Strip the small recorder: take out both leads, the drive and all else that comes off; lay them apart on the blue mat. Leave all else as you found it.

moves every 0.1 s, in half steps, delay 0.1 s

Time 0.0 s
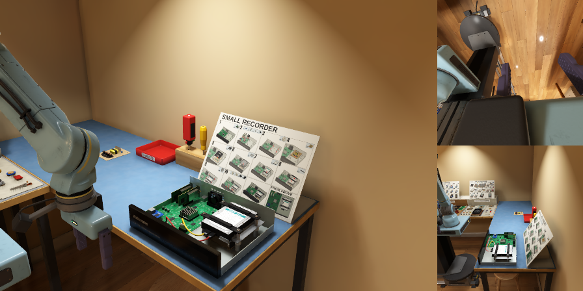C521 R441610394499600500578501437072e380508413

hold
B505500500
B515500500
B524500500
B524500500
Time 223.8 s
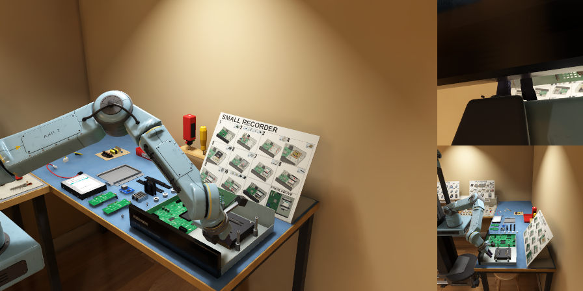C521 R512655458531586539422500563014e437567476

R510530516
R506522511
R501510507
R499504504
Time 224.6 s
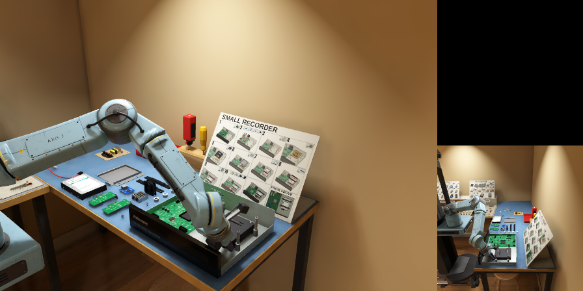C521 R513661462531586539422500563009e439573477

hold
R500502500
hold
hold
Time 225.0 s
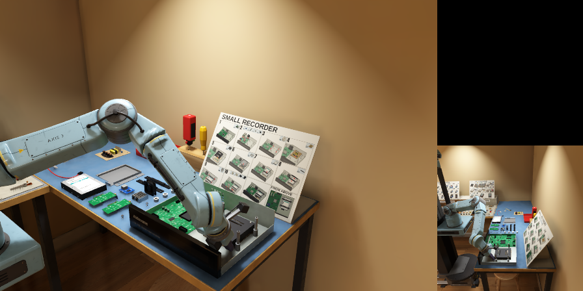C521 R513661462531586539422500563000e439573477

hold
R500480500
R500458500e487476507
R500444500
R500442500
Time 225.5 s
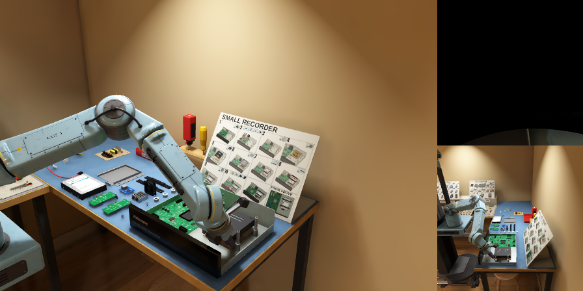C521 R513653462532586539422500563000e437568478

R500440500
R494442508
R476450535
R457460562
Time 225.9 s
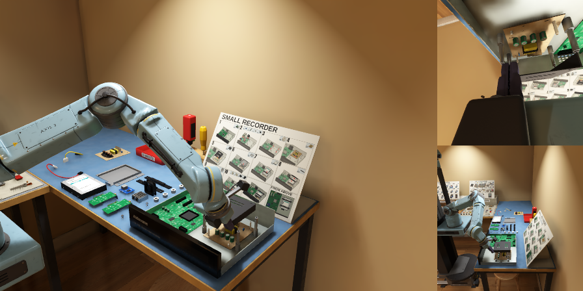C521 R512643463532586539422500563000e434562478

R447474580e441466563
R439488587
R438498588
R438500588
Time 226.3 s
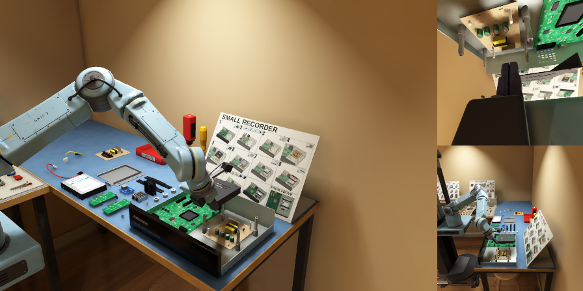C521 R500638480532586539422500563000e422554490

R437504590
R437504590e431492559
R438504588
R439506590
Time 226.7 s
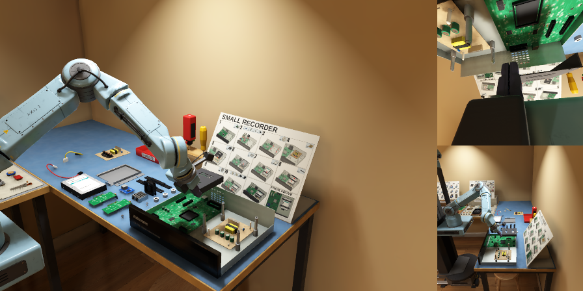C521 R487638500532586539422500563000e408551502

R439504587
R438504588
R437504590
R438502591e426508541
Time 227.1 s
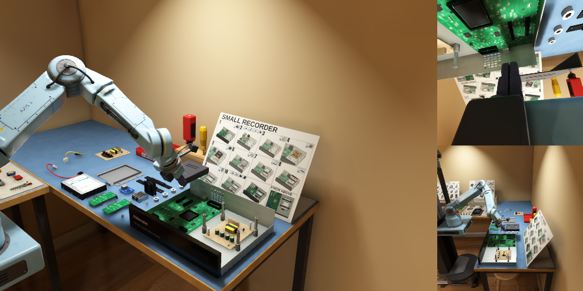C521 R474639519532586539422500563000e393550512

R442502593
R448504593
R456504596
R465504601
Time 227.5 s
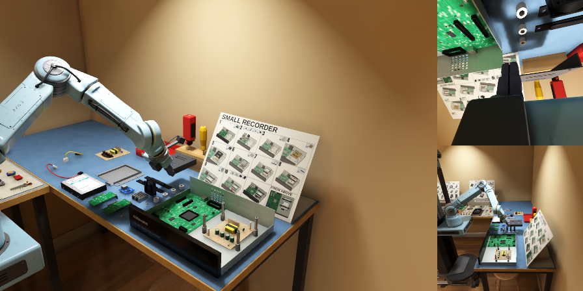C521 R462640539532587539422500563000e378552520

R490510602
R512518595
R516536568e508560526
R511546537
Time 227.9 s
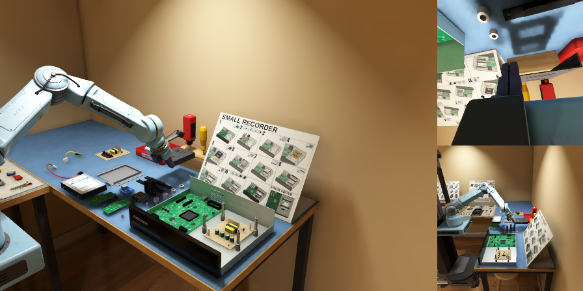C521 R460643560531587539422500563000e373560526

R507542516
R504530501
R500526500
R500526500
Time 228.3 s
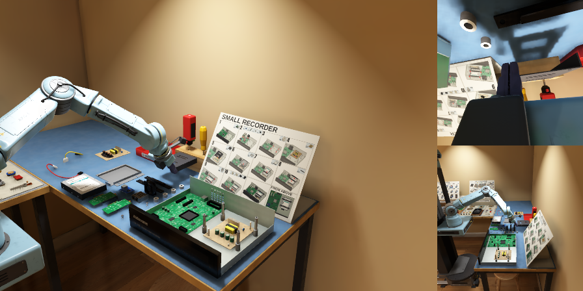C521 R461651563532586539422500563000e375568529

R500524500
R499524499
R499524499
R501524499
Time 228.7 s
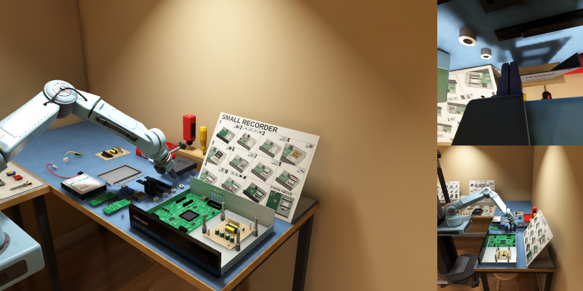C521 R461658563532586539422500563000e376572530

R501522501
R500522500
R500524500
R501520499
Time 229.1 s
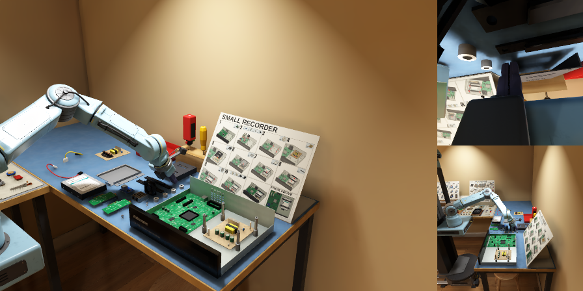C521 R461663563532586539422500563000e377576531

R500512500
hold
hold
R500500500
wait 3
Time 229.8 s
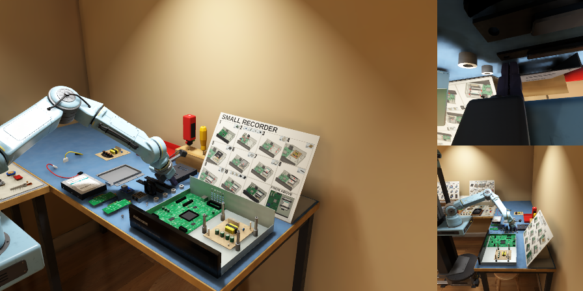C521 R462664563532586539422500563000e377576531

R500500500500500500510
R500500500500500500508
hold
hold
hold
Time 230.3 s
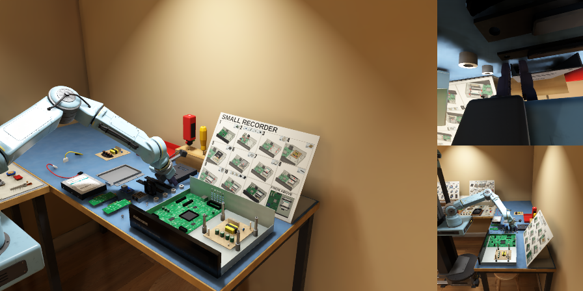C521 R462664562532586539422500563014e377576531

hold
R496488493
R492470483
R493446476
R498436469497500503534
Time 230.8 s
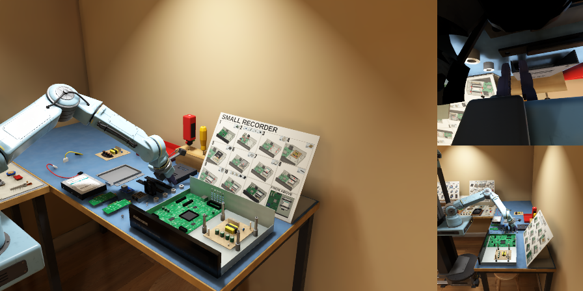C521 R460659560532586539422500563014e376570530

R504444441491500506500
R511460411489500508500
R530474399487500510500e537464472
R547482399486502511500e554482472
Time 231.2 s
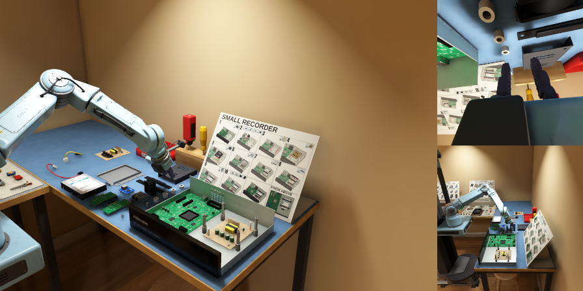C521 R461649549529589535422501562038e377561525

R561488405486502511500e568492470
R570488409486500511500e577500467
R575486416489500511500e578508466
R577486416487500510500
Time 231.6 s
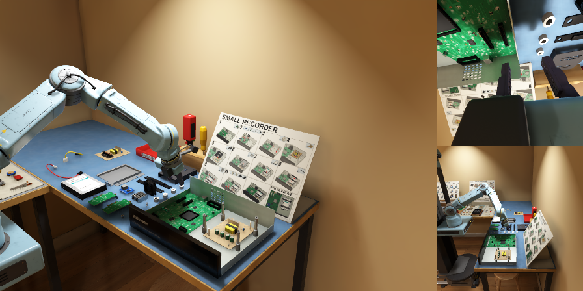C521 R475645526521595525422501563048e395559517

R579486418486500511500
R579486420486500511500
R579486420487500510500
R579486420487500510500
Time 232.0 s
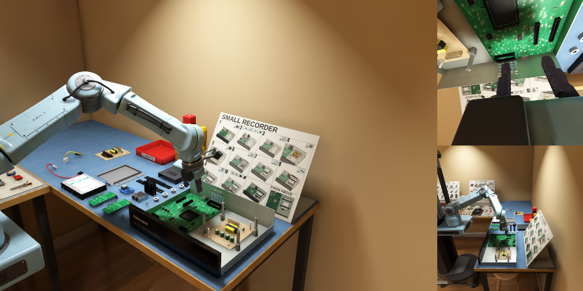C521 R492642508513598515422500563048e412563507

R580488419487500510500
R580490419487500510500
R577494422487500510500
R572500427489500508500
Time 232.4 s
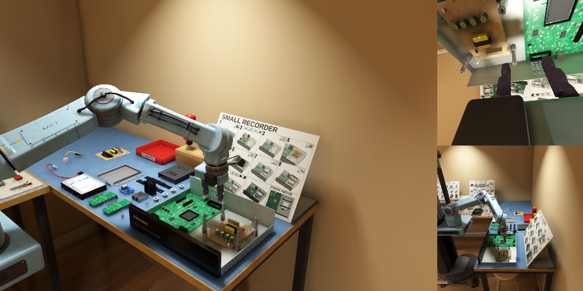C521 R507640493506600507422500563048e426569496

R553512446491500506500
R533520465496500504500
R516514487499500501500
hold
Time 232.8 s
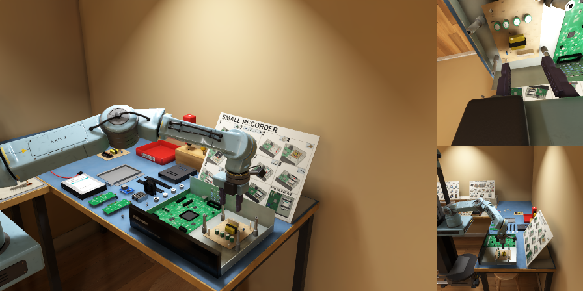C521 R519642481500600500422500563048e438579483

R500500500
hold
hold
hold
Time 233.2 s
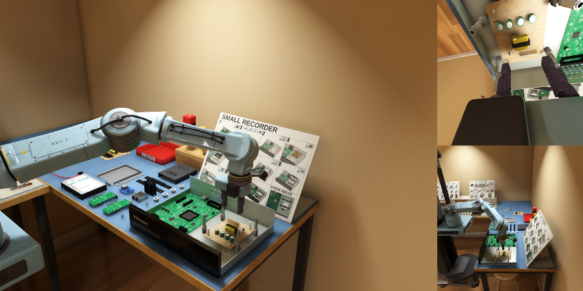C521 R520642480500600500422500563048e439580482

hold
R500528500
R500554500
R500568500
R497564500500502500500
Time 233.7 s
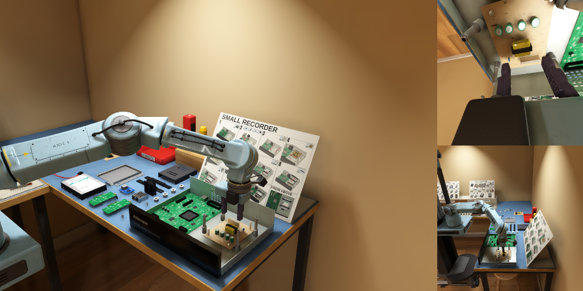C521 R520652480500600500422500563048e439585482

R496556501e501536510
R497538503
R497518503
R497506503
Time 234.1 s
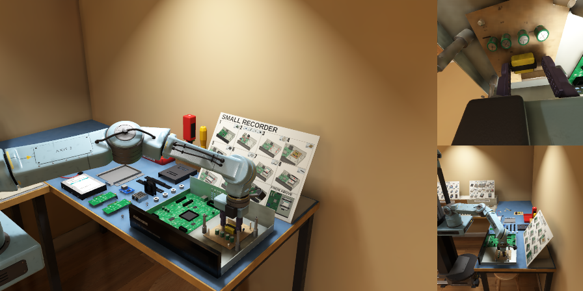C521 R519660481500600500423500563048e440590484

hold
hold
R500500500500500500460
R500498500500500500460
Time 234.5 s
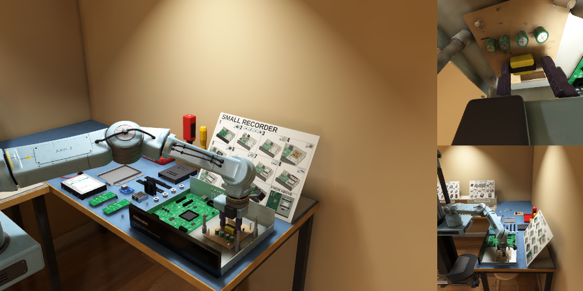C521 R519661481500600500423500563047e439590484

R500500500500500500460
R500500500500500500462
hold
hold
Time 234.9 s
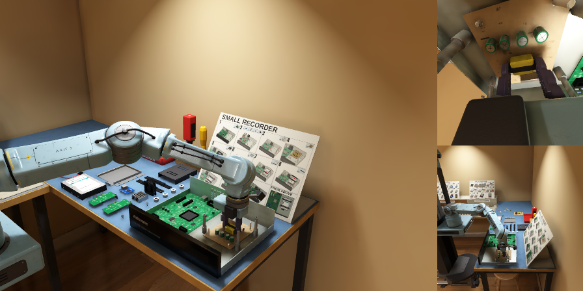C521 R519660481500600500423500563037e439590484

hold
hold
R500480500
R499458499
R499448499
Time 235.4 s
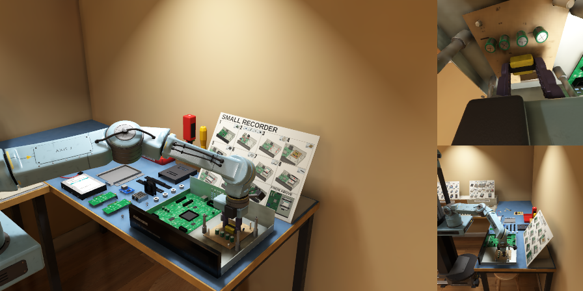C521 R519658481500600500423500563037e439587484

R500448500
R500448500
R497446503
R484448513500496500500
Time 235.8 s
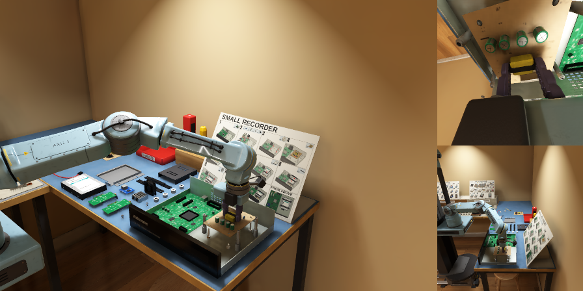C521 R519648481500600500423500563037e438582484

R470450526500490500500
R446460547500482500500
R426478564499478501500
R414492575499476501500
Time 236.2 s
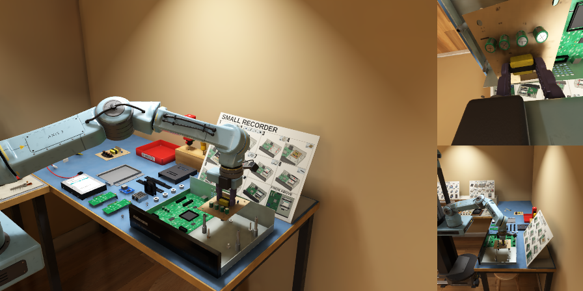C521 R510637488501600501417500555037e427569494

R413500574499474501500e423462567
R413504574500474500500e423468561
R414504575500474500500e426470553
R413504577500474503500e426474547
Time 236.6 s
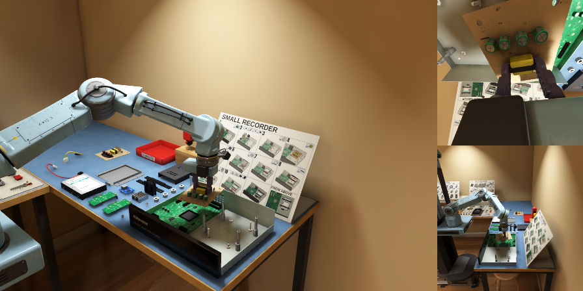C521 R491637504501600500408501539037e411561507

R414506572500474503500
R414506572500474500500
R413504574500474500500
R413504574500474500500
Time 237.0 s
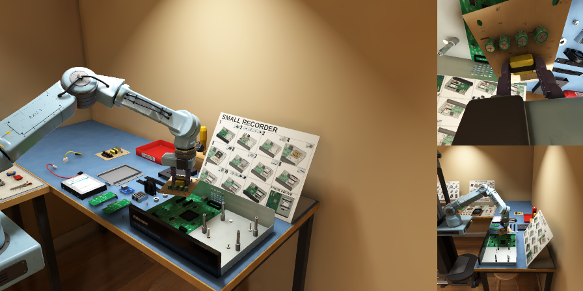C521 R475638518500600500402500522037e399558514

R414506572500476500500
R416506574499476501500
R414504575499474501500
R414506572500474500500
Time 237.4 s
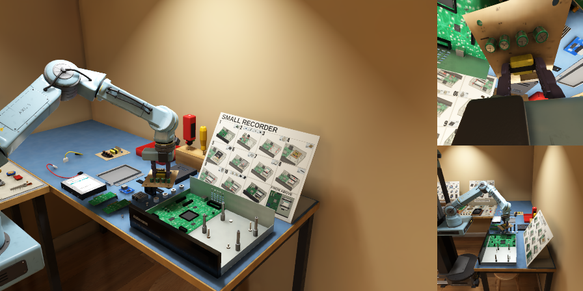C521 R456640534500600500400500503037e384554520

R414506572500474500500
R413506574500474500500
R416504574500474500500e438506516
R414504575501474501500
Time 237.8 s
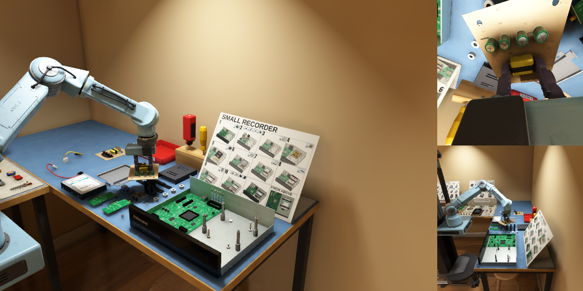C521 R438641550501600500401501484037e370553523

R413506574501474501500
R414506572500474500500
R414504572500474500500
R413506574500474500500
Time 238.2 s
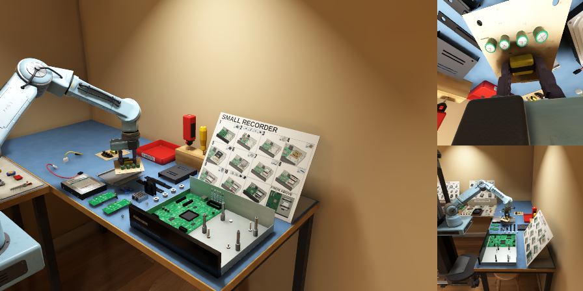C521 R419642566500600500406500465037e358555526

R414506572500474500500
R416504571500476500500
R416504571500476500500
R414506572500474500500
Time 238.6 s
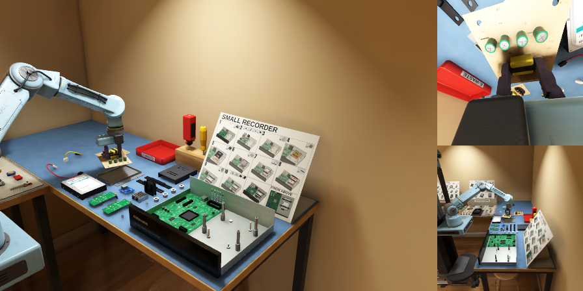C521 R398644583500600500416500446037e347560529

R416508574500474500500
R416512574501474501500
R417516570501474501500
R424528563500478500500
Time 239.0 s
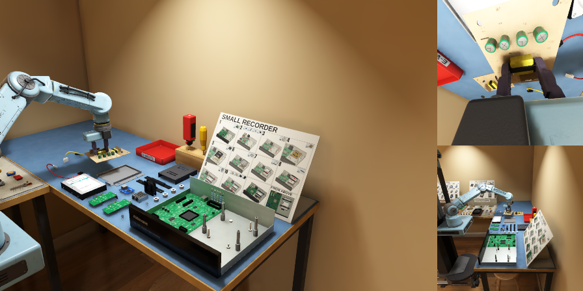C521 R380646599500600500428500430037e343569532

R438538554500482500500
R464540532500488500500
R487536513
R497530503
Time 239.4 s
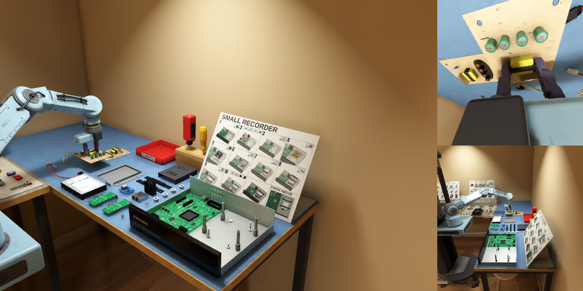C521 R369654609500600500437500422037e342580535

R500530500
R501526499
R501526499e496520504
R500526500
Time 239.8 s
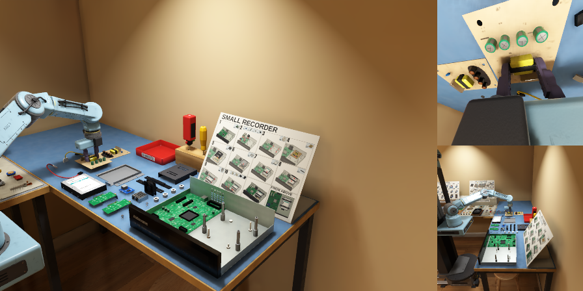C521 R369660609500600500437500422037e342584536

R499524501
R500514500
R501504499
hold
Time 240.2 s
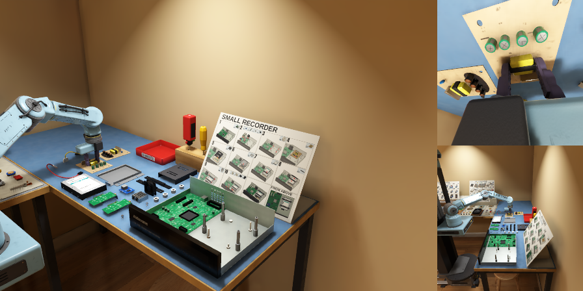C521 R369664609500600500437500422037e342586536

hold
R500500500
hold
hold
hold
R500500500500500500510
R500500500500500500509
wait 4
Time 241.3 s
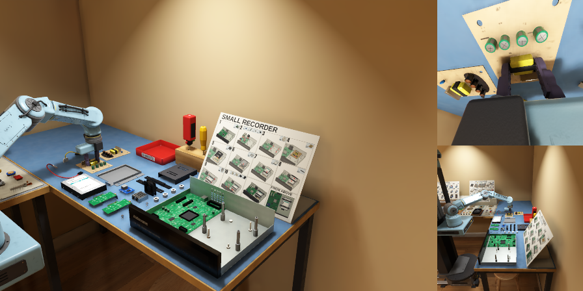C521 R369664609500600500437500422039e342586536

hold
hold
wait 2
R501484501
R503464503
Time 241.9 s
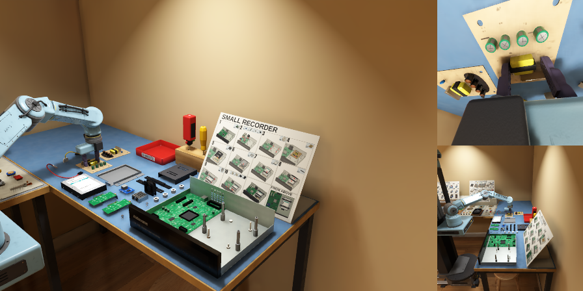C521 R369663609500600500437500422046e342586536

R506436500
R509416494500500500526
R514404480
R524404468
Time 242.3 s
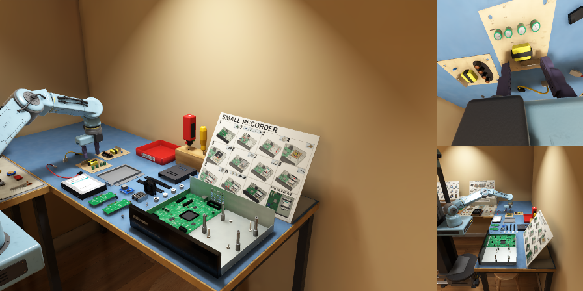C521 R370648608500600500437500422048e342574534

R533410459
R536422457
R530440465
R519460476
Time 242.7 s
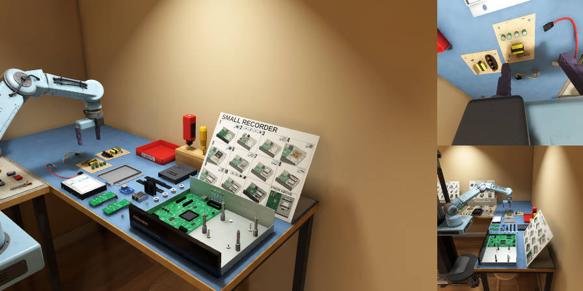C521 R377630600500600501437500422072e342559528

R509482489
hold
hold
hold
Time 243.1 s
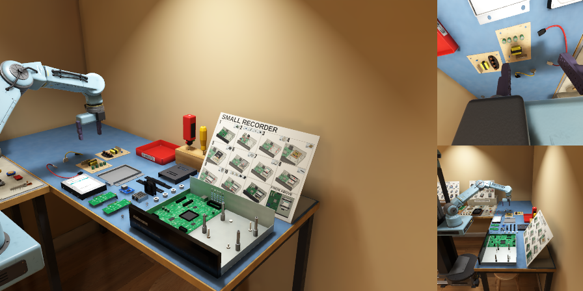C521 R379626597500600500437500422072e342556527

hold
hold
hold
hold
